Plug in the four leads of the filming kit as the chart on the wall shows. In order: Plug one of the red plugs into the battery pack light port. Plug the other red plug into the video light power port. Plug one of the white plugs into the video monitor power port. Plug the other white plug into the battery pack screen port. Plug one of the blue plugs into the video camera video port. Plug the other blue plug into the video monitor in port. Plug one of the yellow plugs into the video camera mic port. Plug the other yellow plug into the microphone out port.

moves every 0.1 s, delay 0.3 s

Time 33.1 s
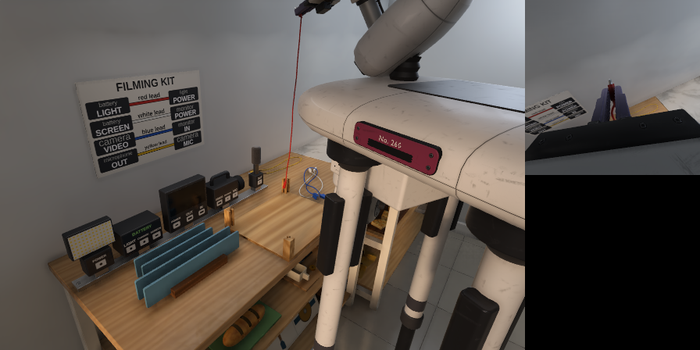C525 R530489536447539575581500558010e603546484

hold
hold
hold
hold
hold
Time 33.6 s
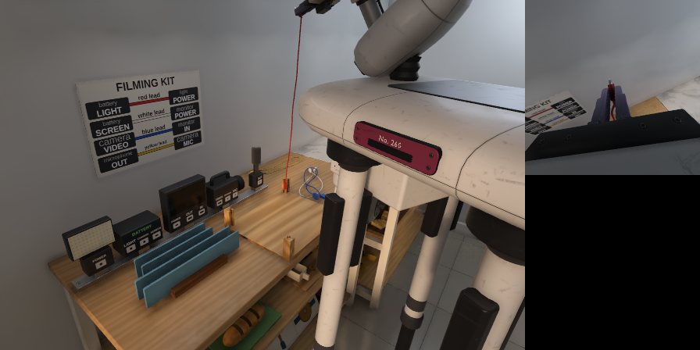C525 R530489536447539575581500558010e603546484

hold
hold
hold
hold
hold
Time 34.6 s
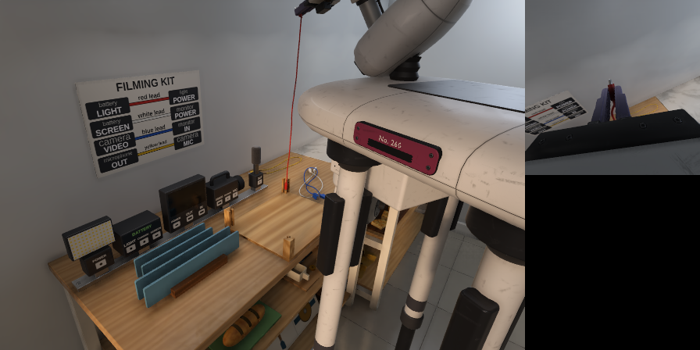C525 R530489536447539575581500558010e603546484

hold
hold
hold
hold
hold
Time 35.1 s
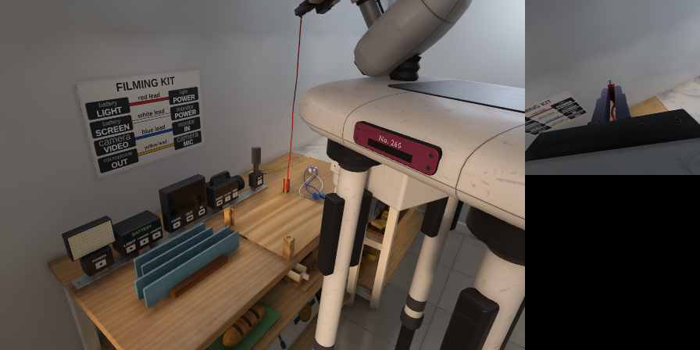C525 R530489536447539575581500558010e603546484

hold
hold
hold
hold
hold
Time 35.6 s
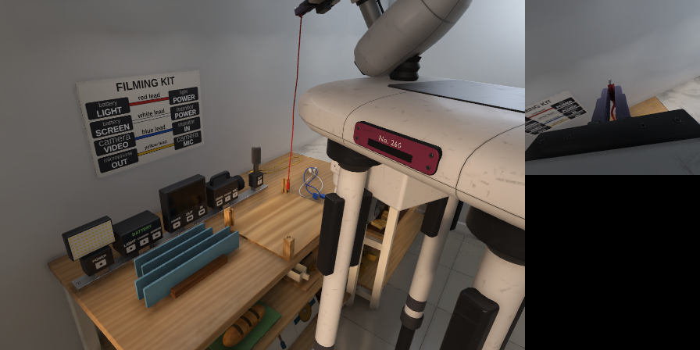C525 R530489536447539575581500558010e603546484

hold
hold
hold
hold
hold
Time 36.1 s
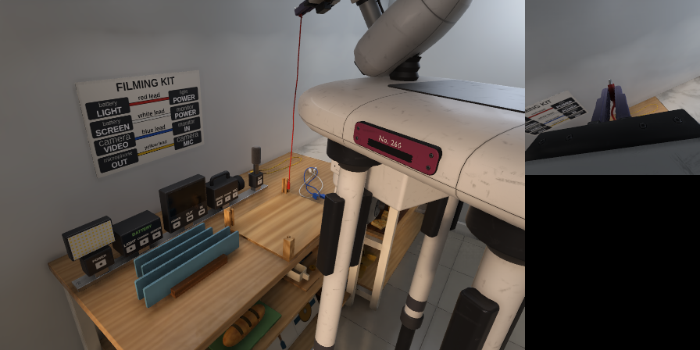C525 R530489536447539575581500558010e603546484

hold
hold
hold
hold
hold
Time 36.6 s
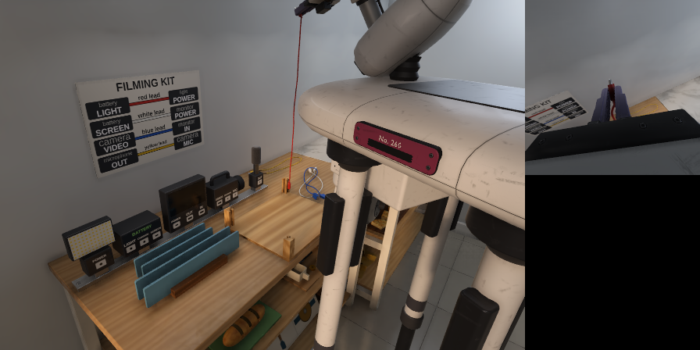C525 R530489536447539575581500558010e603546484

hold
hold
hold
hold
hold
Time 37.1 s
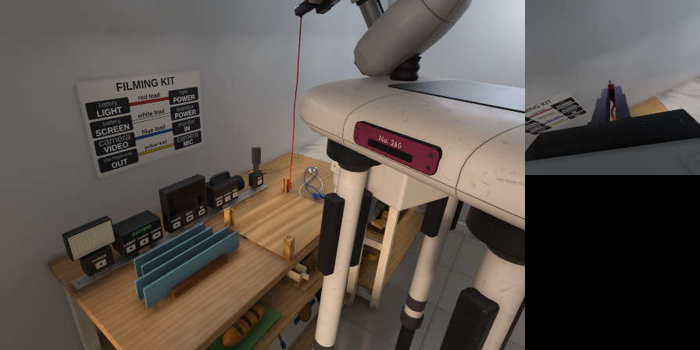C525 R530489536447539575581500558010e603546484

hold
R498505490498499498500
R495511478496497496500
R492517466494495495500
R491522461492494494500
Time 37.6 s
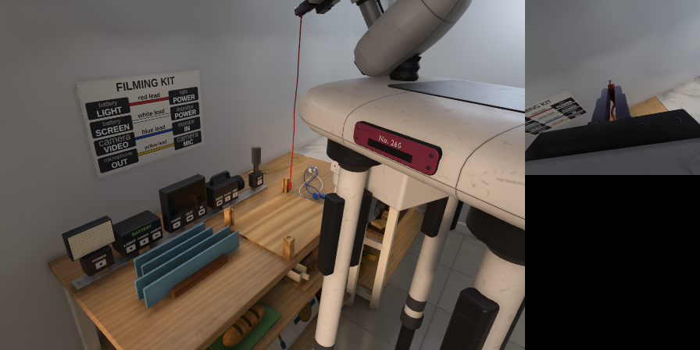C525 R530489536447539575581500558010e603546484

R489525460492495493500
R487526461492495493500e501499499
R482530460493496494500
R478535460493496494500
R471541460494496494500
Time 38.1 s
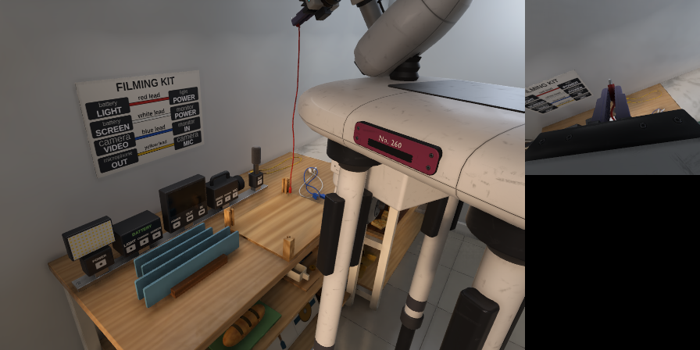C525 R526498520445551566577500564010e603547484

R467545460494497494500e492500505
R464547459494498495500e490498504
R464548459494498495500e486496504
R463548460494497495500e482494505
R463548460494497495500e480491504
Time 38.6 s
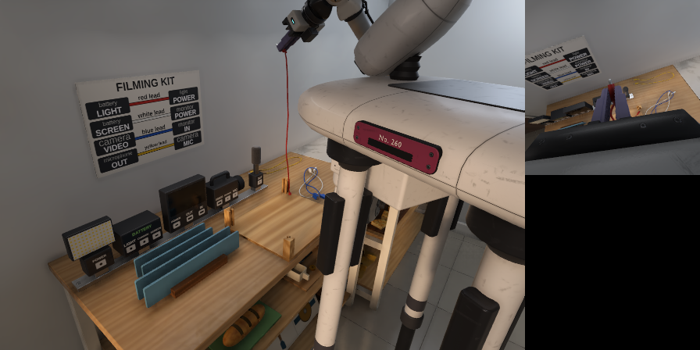C525 R514517499447563557573499569010e601547486

R464548460495497495500
R464548460495497495500e467491506
R464547460495498495500e454497513
R463547460494498495500e444501516
R463547460494497495500e440503514
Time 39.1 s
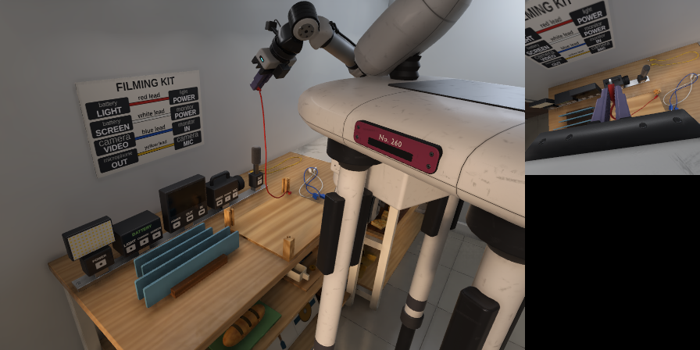C525 R495542478451573548570499572010e592543487

R464547460495497495500e434508512
R465547460495498495500e424519512
R463547461495498495500e420527509
R462547462495498495500e427525501
R462547463495498496500e438519493
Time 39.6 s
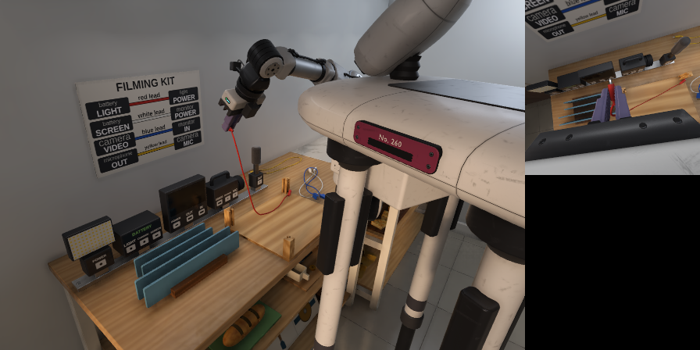C525 R476567457457581540567499574010e564543493

R462546466496498497500e440526491
R461546470496498497500e446527489
R459547474496499497500
R459546477
R459546480498499499500
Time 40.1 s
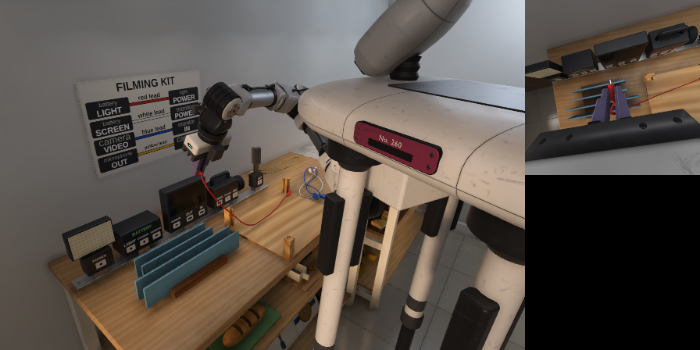C525 R456592437463587532565499576010e527555493

R459544483498499499500
R464540491e475520487
R471534498499500500500e484516492
R479524505
R485517507
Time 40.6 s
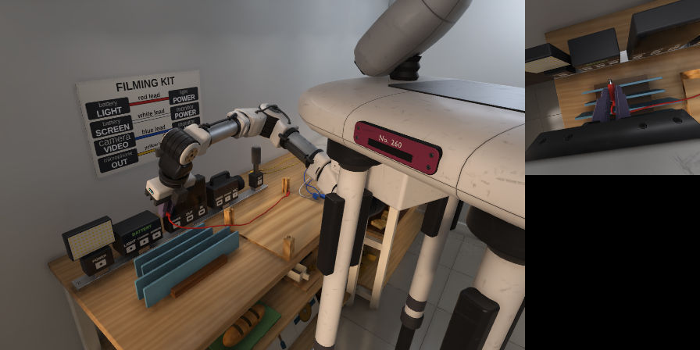C525 R435616425467590528564499577010e505567484

R492509505
R497503503
hold
hold
hold
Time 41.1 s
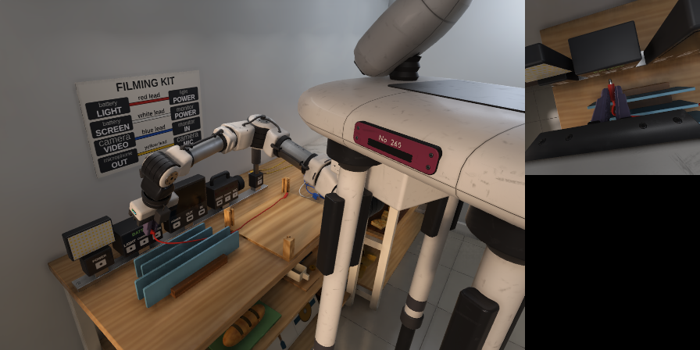C525 R425629426468591527564500577010e500574481

hold
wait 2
R493506495
R486512491
R481517487
R480518487
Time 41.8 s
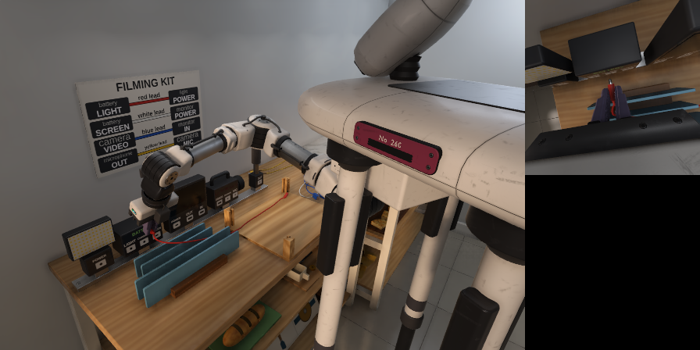C525 R425629426467591527564500577010e500574481

R485520490e488510489
R491520495e494508495
R496518498e497506498
R498514500e499507501
R498508501500500501500
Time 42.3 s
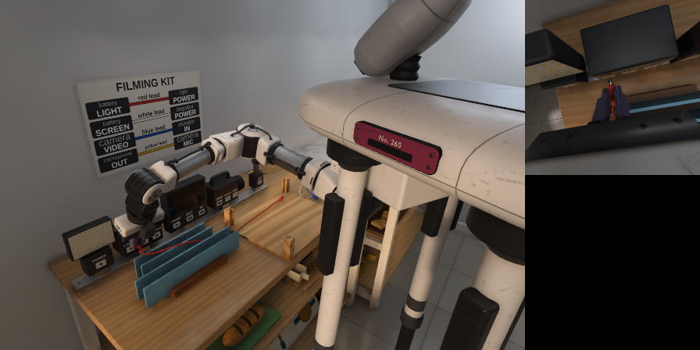C525 R417638421468591528564499577010e493579475

R498504502
R497501503
R496500503
R496500503
R495499504
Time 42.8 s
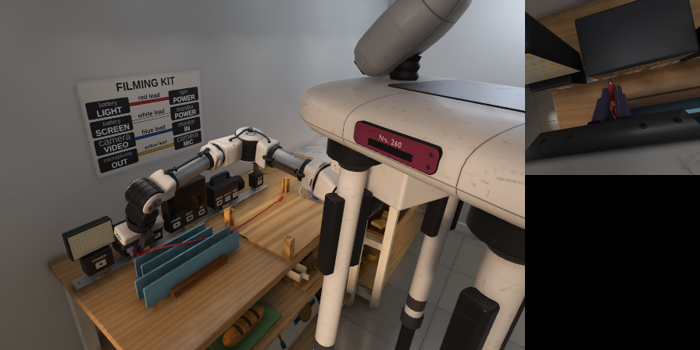C525 R416643421467590527564500577010e492582475

R494499505
R493500506
R492500506
R491500507
hold
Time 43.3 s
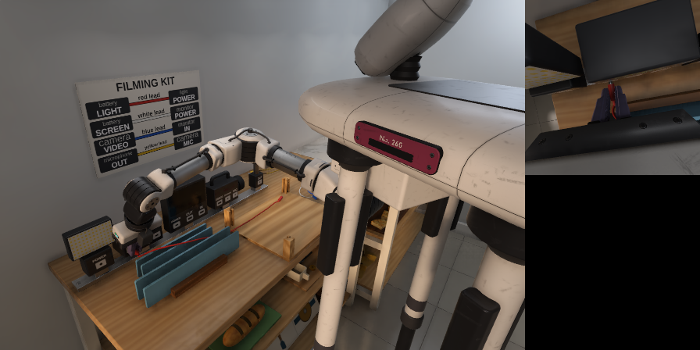C525 R414643422468591527564500577010e492582475

hold
R496500503
R498500502
R500499500
R501499499
hold
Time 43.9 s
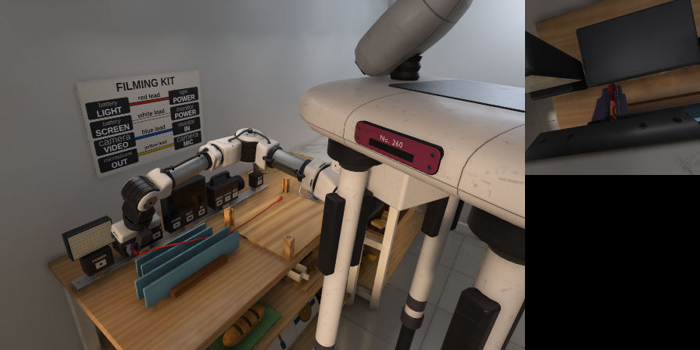C525 R413643423468591527564500577010e491583475

R501499499
hold
hold
R501499499500500500518
hold
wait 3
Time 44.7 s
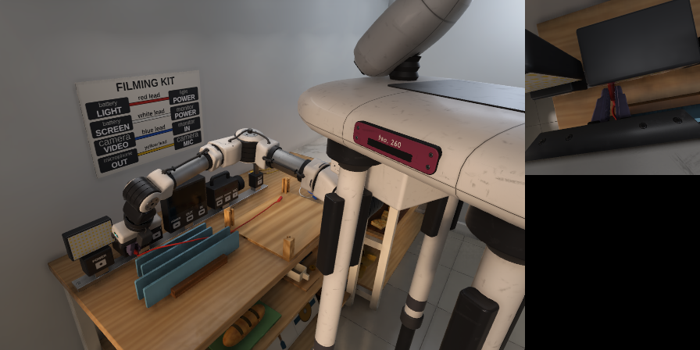C525 R413643423467590527564500577010e492583475

hold
hold
hold
R504491497
R508481495e503487500
R514472499500502500500e507480502
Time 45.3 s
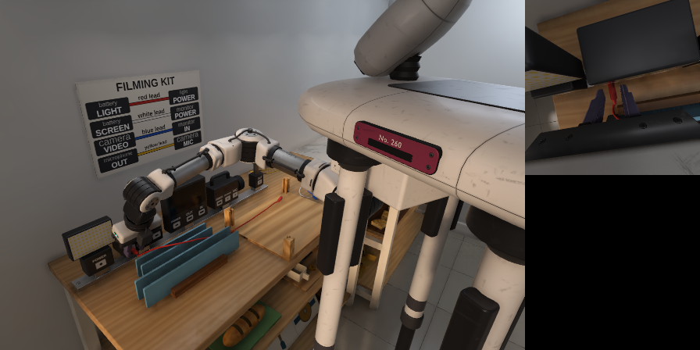C525 R414643422467590527564500577028e492582475

R520471506500506500500
R530482520500510499500
R538493532500513499500
R542500539500515500500e531495530
R542501540500515500500e534493529
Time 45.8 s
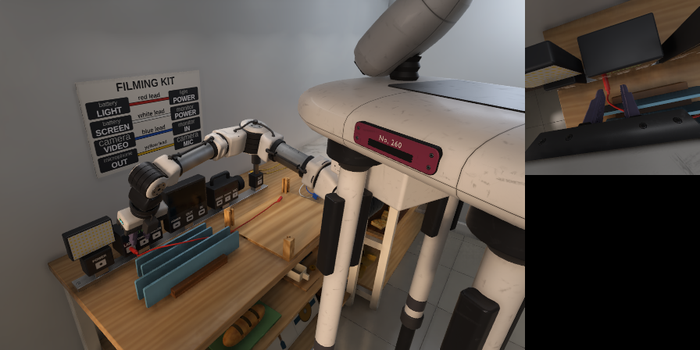C525 R421632423468590529568500574028e494576476

R542500539500515499500e535494527
R543500539500515499500e538496527
R543501539500515499500e540496525
R543501539500515499500e541497523
R543501539500515500500e545498522
